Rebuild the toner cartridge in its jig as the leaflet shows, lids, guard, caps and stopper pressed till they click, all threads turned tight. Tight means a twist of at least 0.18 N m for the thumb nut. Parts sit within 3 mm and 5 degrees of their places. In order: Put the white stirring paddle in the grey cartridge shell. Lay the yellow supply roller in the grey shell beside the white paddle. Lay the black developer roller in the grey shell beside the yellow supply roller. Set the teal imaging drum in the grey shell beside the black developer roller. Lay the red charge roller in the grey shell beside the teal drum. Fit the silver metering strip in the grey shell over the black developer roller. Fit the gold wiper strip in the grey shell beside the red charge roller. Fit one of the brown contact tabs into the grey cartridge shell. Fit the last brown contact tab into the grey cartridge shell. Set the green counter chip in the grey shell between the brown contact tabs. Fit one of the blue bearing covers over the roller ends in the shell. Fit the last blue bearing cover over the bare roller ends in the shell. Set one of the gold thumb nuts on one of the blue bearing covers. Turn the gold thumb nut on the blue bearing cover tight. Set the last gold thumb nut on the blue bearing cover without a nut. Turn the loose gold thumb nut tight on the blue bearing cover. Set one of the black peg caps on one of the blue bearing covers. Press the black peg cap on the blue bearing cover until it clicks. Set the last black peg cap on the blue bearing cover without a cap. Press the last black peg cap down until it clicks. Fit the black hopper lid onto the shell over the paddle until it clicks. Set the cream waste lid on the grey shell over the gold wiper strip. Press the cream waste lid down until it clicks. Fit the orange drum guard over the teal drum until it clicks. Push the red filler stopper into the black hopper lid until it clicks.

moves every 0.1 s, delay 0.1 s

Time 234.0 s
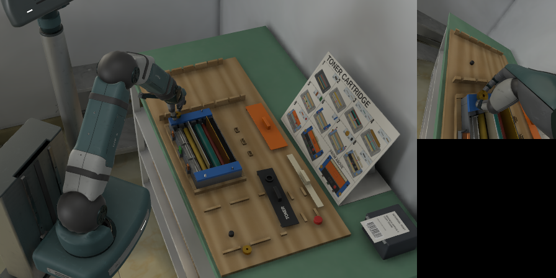C545 R475829608500600500533500594012t515527624i515566626m506543574e449714520

Rt501514496i502483495m500500497
Rt502514496m500500497
Rt501512497i502486496m500500497
Rt501507499i501491498m500500497
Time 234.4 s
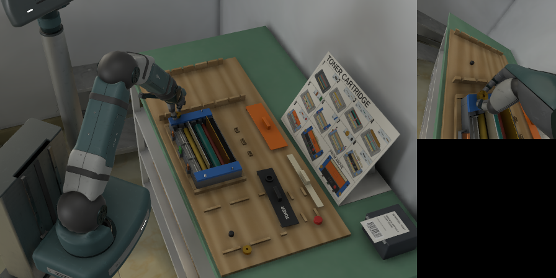C545 R475829608500600500533500594010t515529624i515564625m506544570e449714520

Rt501505499i501492498m500500497
Rm500500497
Rm500500497
Rm500500497
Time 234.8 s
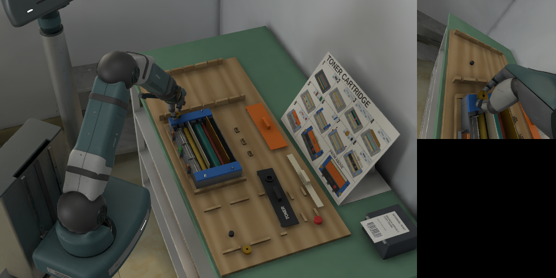C545 R475829608500600500533500594011t515528624i515565626m506544567e449714520

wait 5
Rt501507498m500501499
hold
Rt501508498i501490497m500501499
hold
Rt501506499i501492498
Rt501508499i501490498
Rt501514496i502486496m500500501
Rt500500499i500500499m500500502
Rt500495500i501505500m500500503
